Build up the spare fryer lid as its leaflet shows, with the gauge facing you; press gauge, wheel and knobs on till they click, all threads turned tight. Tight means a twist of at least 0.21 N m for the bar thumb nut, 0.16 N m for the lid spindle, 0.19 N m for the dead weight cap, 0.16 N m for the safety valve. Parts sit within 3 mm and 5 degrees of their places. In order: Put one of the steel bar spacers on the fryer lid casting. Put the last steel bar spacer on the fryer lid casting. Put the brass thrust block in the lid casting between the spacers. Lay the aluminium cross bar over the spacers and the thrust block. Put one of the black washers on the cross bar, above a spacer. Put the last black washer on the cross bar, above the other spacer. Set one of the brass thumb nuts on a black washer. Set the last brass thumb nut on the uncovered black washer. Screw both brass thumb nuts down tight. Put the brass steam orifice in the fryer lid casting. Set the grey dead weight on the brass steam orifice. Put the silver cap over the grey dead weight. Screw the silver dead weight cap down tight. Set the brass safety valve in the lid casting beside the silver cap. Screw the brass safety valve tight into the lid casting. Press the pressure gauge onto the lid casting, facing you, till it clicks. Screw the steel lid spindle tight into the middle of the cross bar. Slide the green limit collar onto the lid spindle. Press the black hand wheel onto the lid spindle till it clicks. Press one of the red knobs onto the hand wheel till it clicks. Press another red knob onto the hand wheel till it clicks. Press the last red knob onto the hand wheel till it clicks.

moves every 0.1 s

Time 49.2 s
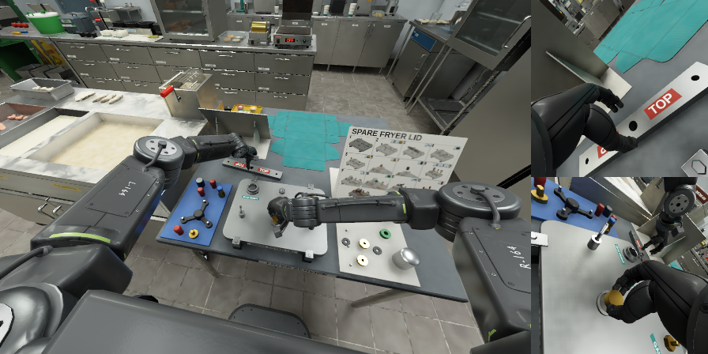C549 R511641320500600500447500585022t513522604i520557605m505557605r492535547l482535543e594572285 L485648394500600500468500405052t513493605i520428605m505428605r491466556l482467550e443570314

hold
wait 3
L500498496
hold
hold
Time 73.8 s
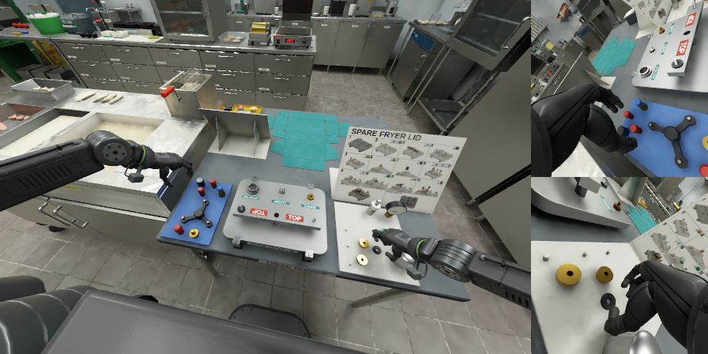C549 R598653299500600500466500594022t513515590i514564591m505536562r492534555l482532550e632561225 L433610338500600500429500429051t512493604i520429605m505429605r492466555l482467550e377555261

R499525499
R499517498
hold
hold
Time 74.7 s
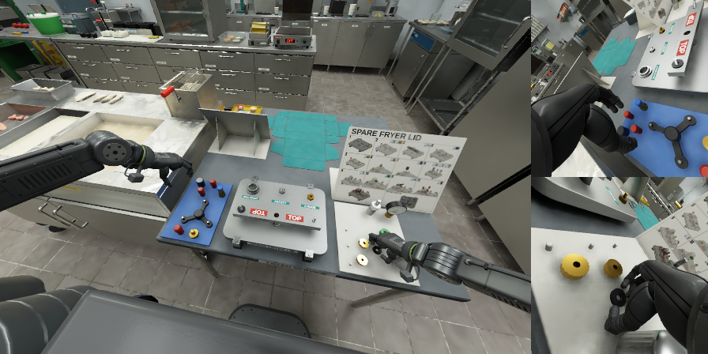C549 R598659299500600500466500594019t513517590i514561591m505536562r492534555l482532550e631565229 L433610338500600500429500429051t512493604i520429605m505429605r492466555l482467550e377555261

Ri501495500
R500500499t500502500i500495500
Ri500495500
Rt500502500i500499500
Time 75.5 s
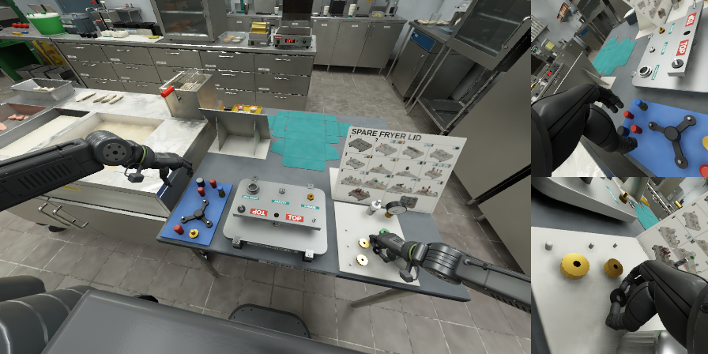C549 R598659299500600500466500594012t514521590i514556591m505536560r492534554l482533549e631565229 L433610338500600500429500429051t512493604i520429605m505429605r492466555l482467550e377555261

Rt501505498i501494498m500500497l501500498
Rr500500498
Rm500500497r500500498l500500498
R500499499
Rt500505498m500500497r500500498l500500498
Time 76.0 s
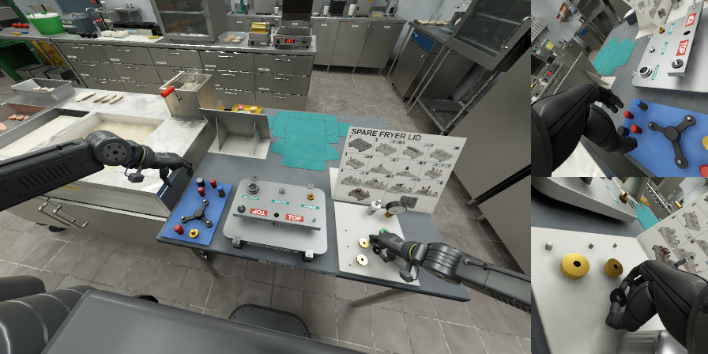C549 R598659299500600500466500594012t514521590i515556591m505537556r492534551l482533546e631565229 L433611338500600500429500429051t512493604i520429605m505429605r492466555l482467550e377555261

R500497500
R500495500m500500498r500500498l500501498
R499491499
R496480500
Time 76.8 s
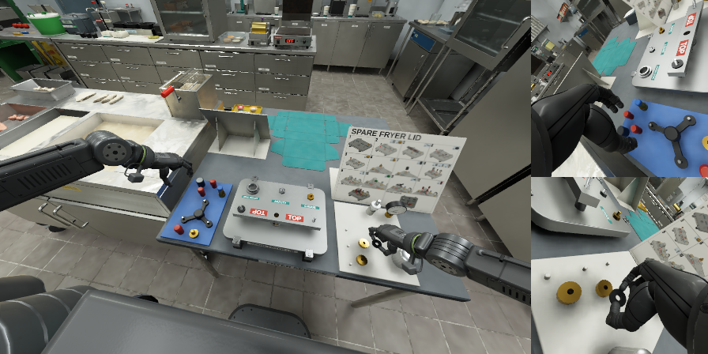C549 R591647301497600499465500594012t514522591i514556592m505537553r491535548l482535543e632561227 L433610338500600500429500429051t512493604i520429605m505429605r492466555l482467550e377555261

R445472516497496508500r500501499
R443473517497496508500
R442473517497497508500e494499538
R442473516497497508500e491497542
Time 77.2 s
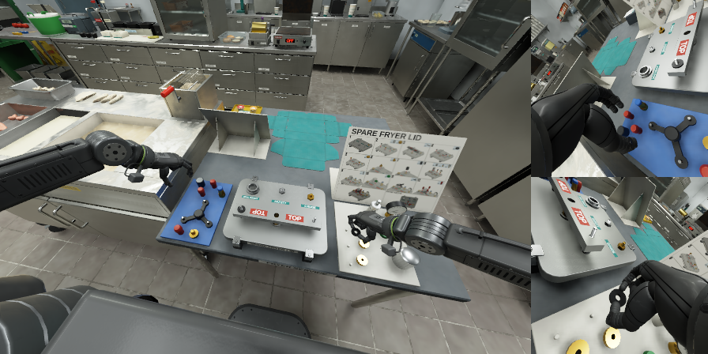C549 R571637307488599495461500592012t514522591i514556592m505538553r491535547l482535543e630561237 L433610338500600500429500429051t512493604i520429605m505429605r492466555l482467550e377555260

R443473516497497508500
R443473516497497508500
R445476516497497508500 L500500499
R454489513498497507500
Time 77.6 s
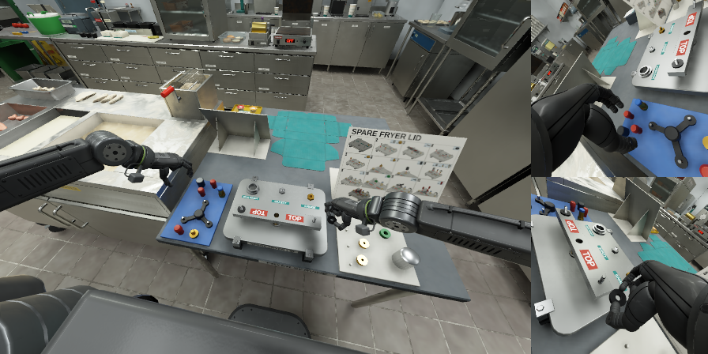C549 R551628313480597490458501591012t514522591i514556592m505538553r491535547l482535543e626560252 L433611338500600500429500429051t512493604i520429605m505429605r492466555l482467550e377555260

R465504509499498505500
R480510504499499503500
hold
hold
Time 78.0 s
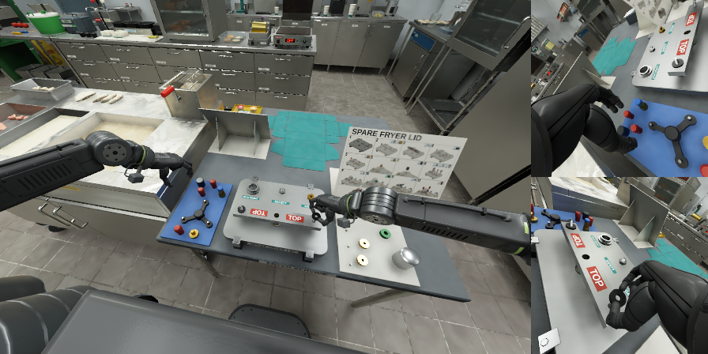C549 R542630315476596488456501590012t514522591i514556592m505538553r491535547l482535543e622563259 L433611338500600500429500429051t512493604i520429605m505429605r492466555l482467550e377555260

hold
hold
hold
R501500500
R502501500
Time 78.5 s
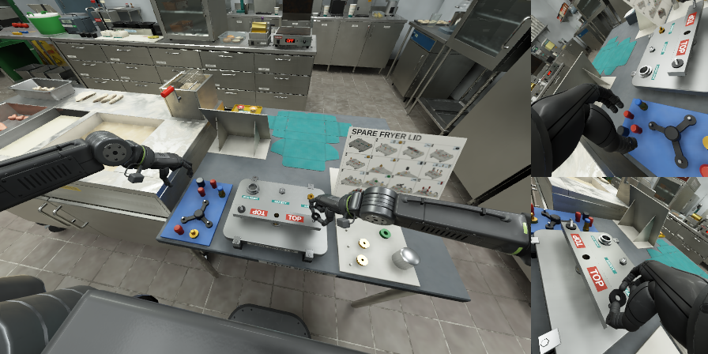C549 R542630315475596488456500590012t514522591i514556592m505538553r491535547l482535543e622563259 L433611338500600500429500429051t512493604i520429605m505429605r492466555l482467550e377555260

R502502499
R501504499
R501506499
R500507499
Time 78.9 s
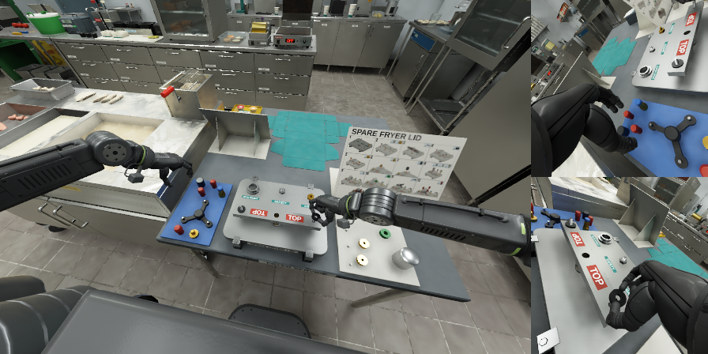C549 R542631315475596488456500590012t514522591i514556592m505538553r491535547l482535543e622564259 L433611338500600500429500429051t512493604i520429605m505429605r492466555l482467550e377555260

R501507499
R500506499
R500506499
R500506499
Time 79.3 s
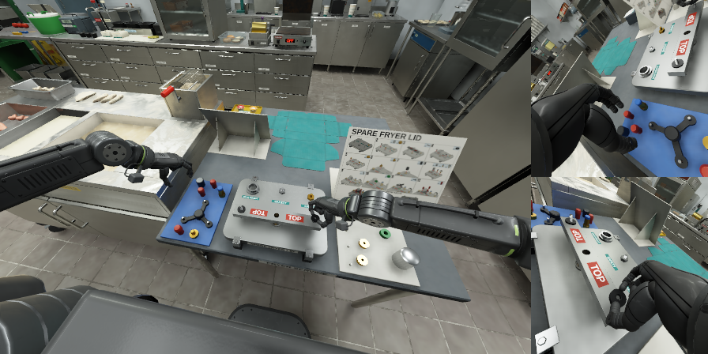C549 R542634315475596488456500590012t514522591i514556592m505538553r491535547l482535543e622565259 L433611338500600500429500429051t512493604i520429605m505429605r492466555l482467550e377555260

R501506499
R501506499
R501507499
R500507498
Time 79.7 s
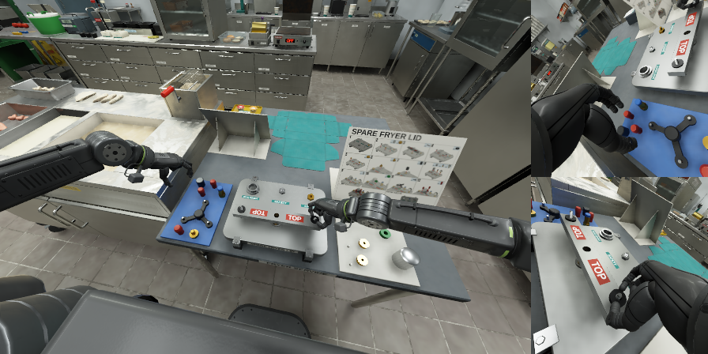C549 R542636315475596488456500590012t514522591i514556592m505538553r491535547l482535543e621567260 L433611338500600500429500429051t512493604i520429605m505429605r492466555l482467550e377555260

R500505498
hold
R501501499
hold
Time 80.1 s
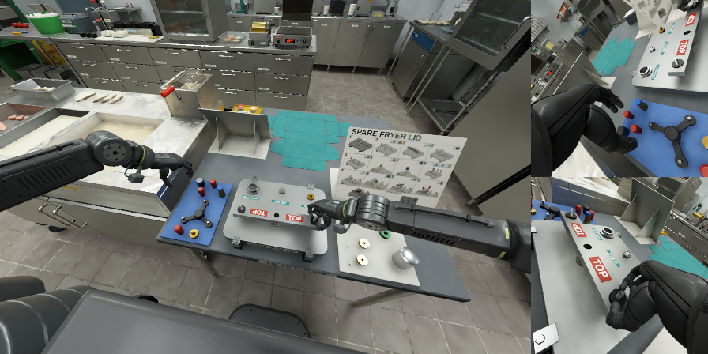C549 R542637315475596488456500590012t514522591i514556592m505538553r491535547l482535543e621568260 L433611338500600500429500429051t512493604i520429605m505429605r492466555l482467550e377555260

hold
hold
R500499499
Rt500503498i501495498
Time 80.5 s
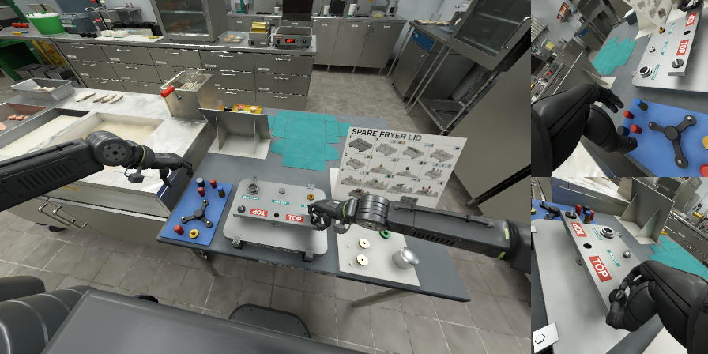C549 R542638315475596488456500590012t514522591i514556592m505538553r491535547l482535543e621568260 L433611338500600500429500429051t512493604i520429605m505429605r492466555l482467550e377555260

Rt500501500i500498500
R501496499t500499500i500501500
R504484497t500498500e504488497
R509473493t500497500i500503500e509480490
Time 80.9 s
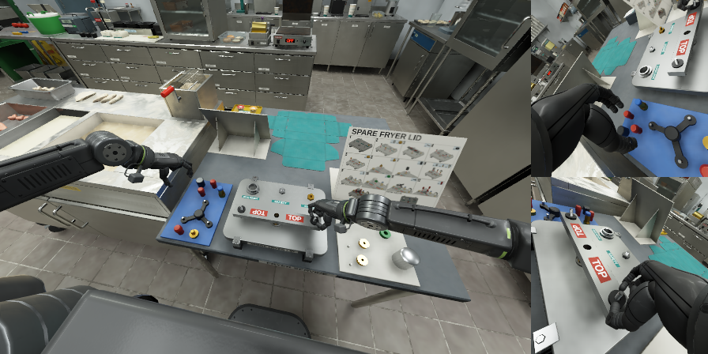C549 R543636315475596488456500590013t514521591i514556592m505538553r491535547l482535543e622567259 L433611338500600500429500429051t512493604i520429605m505429605r492466555l482467550e377555260

R521477484502498497500t499494500i499507500m500499504r500500502l500500502
R533490476504497494500m500499506r500499503l500499503
R542505470505496492500t499497500m500499507r500498504l500499505
R546514468505496491500m500500505r500499505l500499504
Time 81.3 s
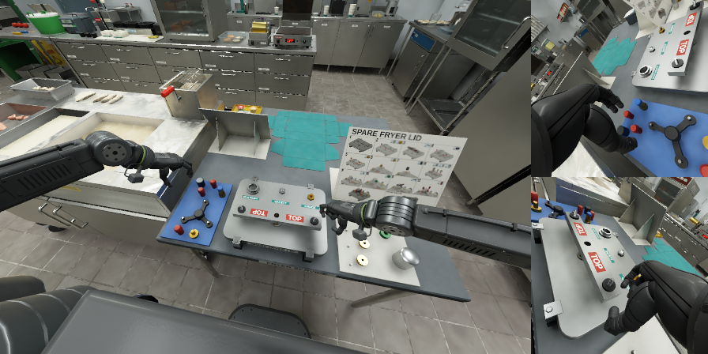C549 R553631309481598491454499589022t513515591i514563592m505536558r492534550l482534546e627561249 L433611338500600500429500429051t512493604i520429605m505429605r492466555l482467550e377555260

R547519467504496491500m500500504l500500502
R548521466504496491500r500501503l500500501
R547521466504496491500r500500502l500500501
R546522467504496491500
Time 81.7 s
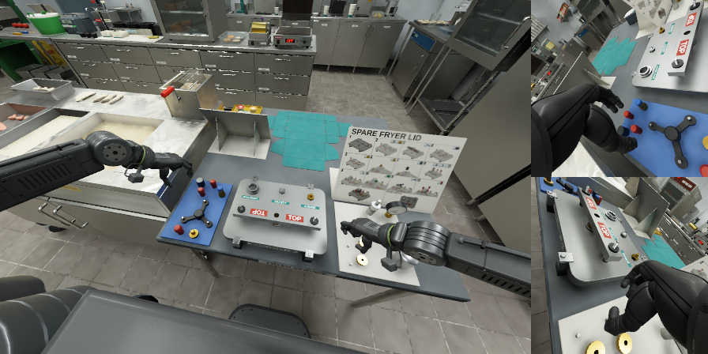C549 R569638298492600496450499586022t513515591i513563592m505536562r492534555l481534549e631561231 L433611338500600500429500429051t512493604i520429605m505429605r492466555l482467550e377555260

R538523473503497492500
R528523480503498494500l501500501
R516517489
hold
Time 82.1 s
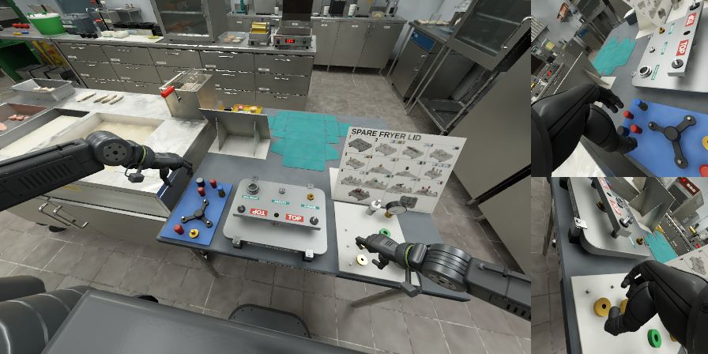C549 R581646291499600500447499585022t513515591i513563592m505536562r492534555l482533550e632561222 L433611338500600500429500429051t512493604i520429605m505429605r492466555l482467550e377555261

R502502498l500499500
hold
hold
hold
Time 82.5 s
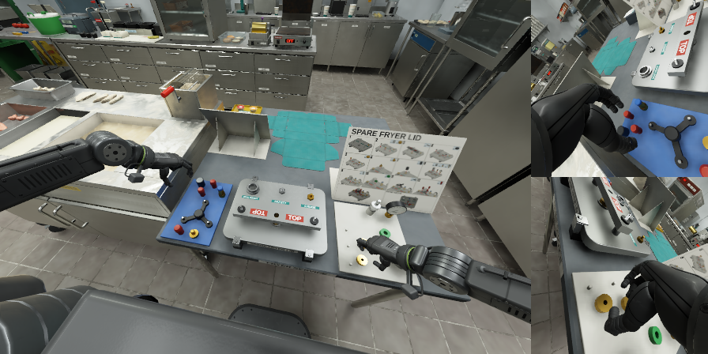C549 R581646290500600500447500585022t513515591i513563592m505536562r492534555l482533550e632561222 L433611338500600500429500429051t512493604i520429605m505429605r492466555l482467550e377555261

hold
Rt501499503i500503504m500500503
Rt501492510i501511511m499505519
Rt502482513i502520513m499521536
Rt500477509i504521507m500541537
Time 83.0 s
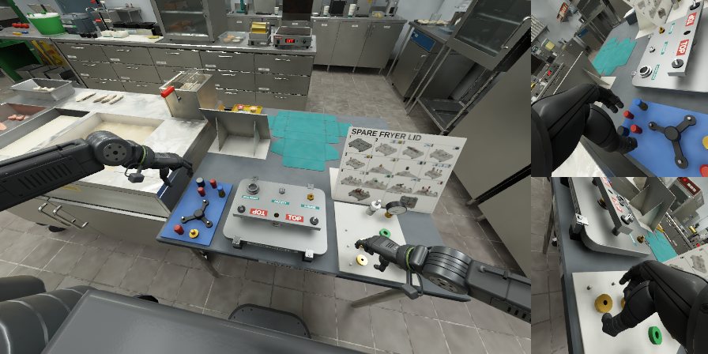C549 R581646290500600500447500585048t515503603i515581605m504546591r492534555l482533550e632561222 L433611338500600500429500429051t512493604i520429605m505429605r492466555l482467550e377555261

Rt499482503i505513501m501543524
Rt498491499i505505499m501535507
hold
hold
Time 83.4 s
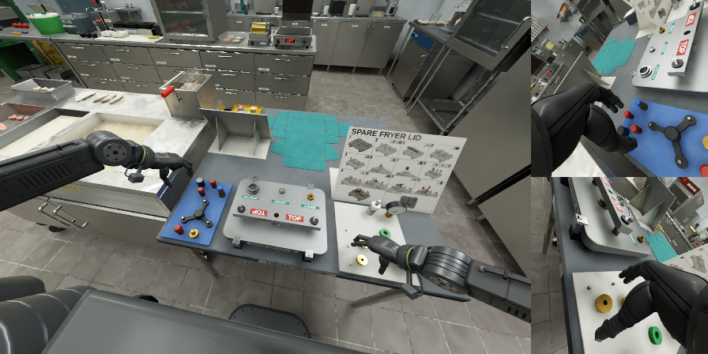C549 R581646290500600500447500585081t513490603i520589604m505588605r492534555l482533550e632561222 L433611338500600500429500429051t512493604i520429605m505429605r492466555l482467550e377555261

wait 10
Rt500510501i500491501m500494500
Rt500516501i500486501m500489500
Rt500516501i500486501m500487500
Rt500513500i500488500m500488500
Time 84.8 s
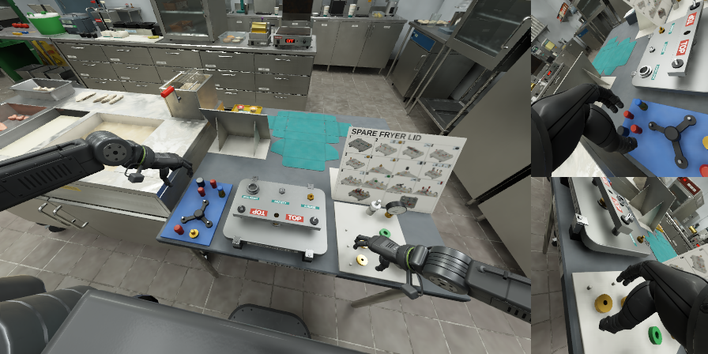C549 R581646290500600500447500585066t513501604i520578605m505582605r492534555l482533550e632561222 L433611338500600500429500429051t512493604i520429605m505429605r492466555l482467550e377555261

Rt500507500i500489500m500488500
Rt500506500i500495500m500489500
Rt500504500i500496500m500495500
Rt500501500i500499500m501500500
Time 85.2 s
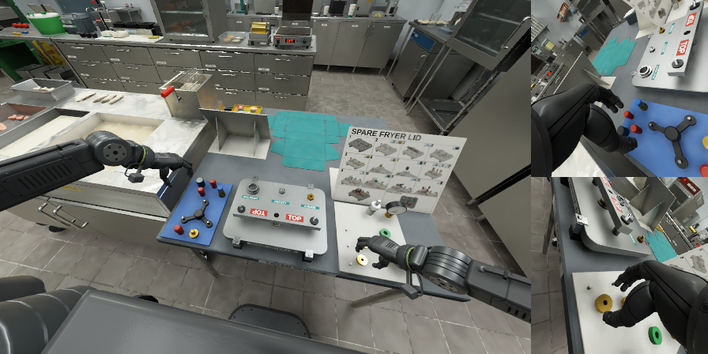C549 R581646290500600500447500585043t513511604i520567605m505567605r492534555l482533550e632561222 L433611338500600500429500429051t512493604i520429605m505429605r492466555l482467550e377555261

Rt500505500i499496500m500499500r500500499
Rt499500500i500499500m500499500r500500501
Rt500505500i500497500m500496500r500500499
Rt500499500i500501500m500499500r500500501
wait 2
R499508499
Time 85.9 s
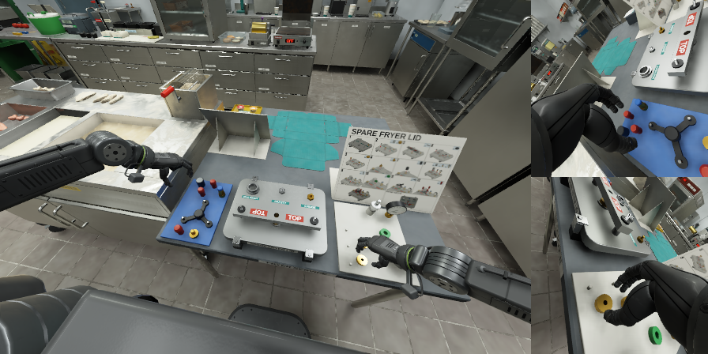C549 R581646290500600500447500585039t513514604i520565605m505565605r492534556l482532550e632561222 L433611338500600500429500429051t512493604i520429605m505429605r492466555l482467550e377555261

R499516499
R499523499
R500522499
R500515499
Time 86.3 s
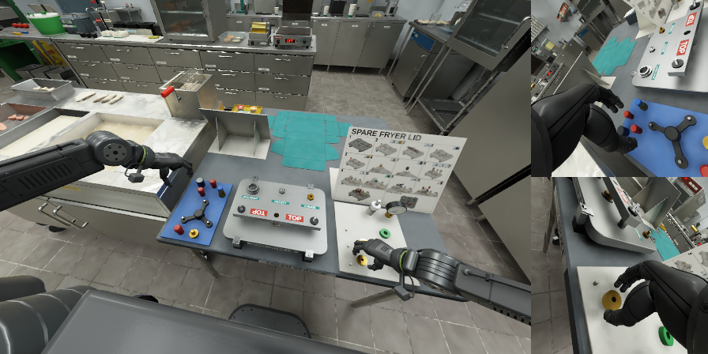C549 R581654290500600500447500585039t513514604i520565605m505565605r492534556l482532550e632563225 L433611338500600500429500429051t512493604i520429605m505429605r492466555l482467550e377555261

hold
R500502499
hold
hold
R500500499t500503500i500497500m500497500
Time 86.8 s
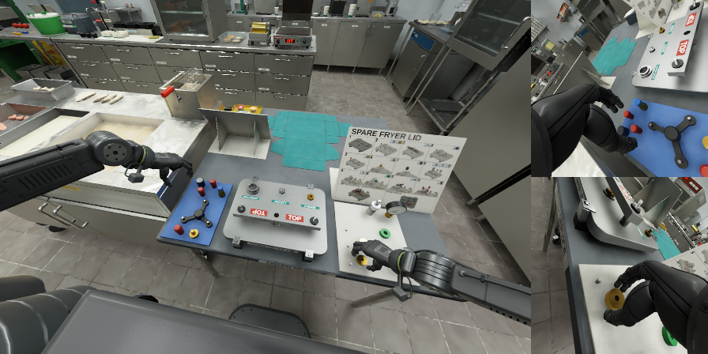C549 R581655290500600500447500585039t513514604i520565605m505565605r492534556l482532550e631564227 L433611338500600500429500429051t512493604i520429605m505429605r492466555l482467550e377555261

R500501499t500508500i500491500m500492500
Rt500503500i500496500m500496500
Rt500507499i500497499m500497499r500500499
Rt501514497i499494498m500494498r500500497l501501498
Rt501515496m500493498
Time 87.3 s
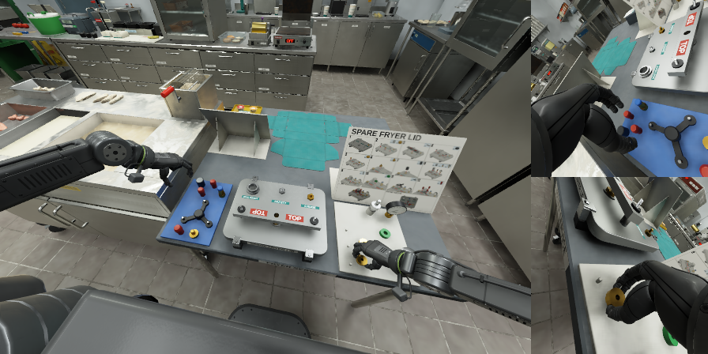C549 R581655290500600500447500585025t513521604i520559605m505559605r492534554l482533549e631564227 L433611338500600500429500429051t512493604i520429605m505429605r492466555l482467550e377555261

Rt501510498m500495499
Rt501512497i499493499m500494498r500500498l500500498
Rr500500498
R500497499t501513497i499492499m500493498r500500498l500500498
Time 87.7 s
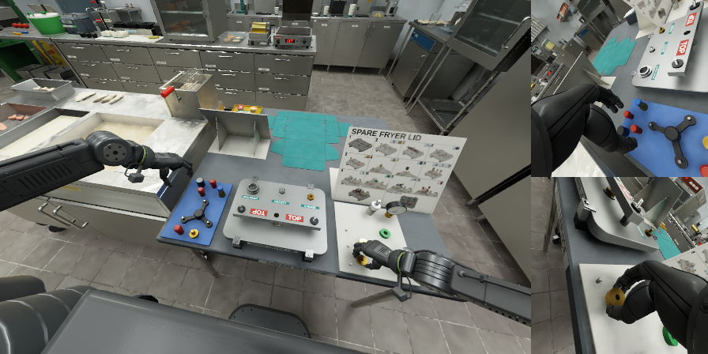C549 R581655290500600500447500585025t513521604i519559605m506559605r492534552l482533546e631564227 L433611338500600500429500429051t512493604i520429605m505429605r492466555l482467550e377555261

R500485500t501514496m499492498r500500498l500500498
R500471500t501515496i500492498r500500498
R499460500r500500498l500501498
R496456500t501516496i499491498m500493498r500501498
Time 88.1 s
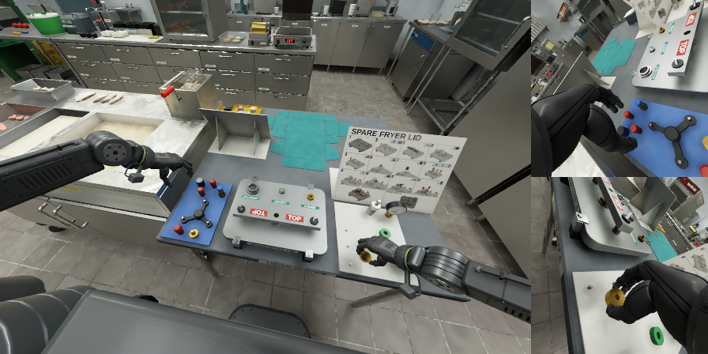C549 R581647290500600500447500585024t513521604i520558605m505558605r492533550l482534544e632561223 L433611338500600500429500429051t512493604i520429605m505429605r492466555l482467550e377555260

R487456503500499500500t501518495m500492498
R474460507500498500500t502520494i498490497m500492497r500501499l500501499
R459470514500496500500t502520494i499488497m500490497r500501499e500498532
R447481519500495500500
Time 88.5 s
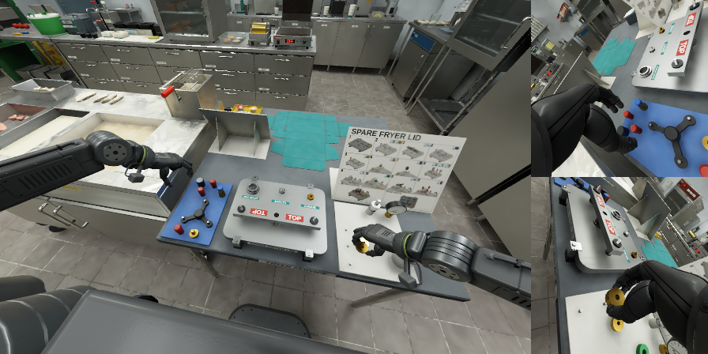C549 R571633294500600500445500583023t513522604i520558605m505557605r492535548l482535543e632559223 L433611338500600500429500429051t512493604i520429605m505429605r492466555l482467550e377555261

R441488522500494500500
R438491522500494500500
R437492521500494501500r499501499
R437492521500494501500
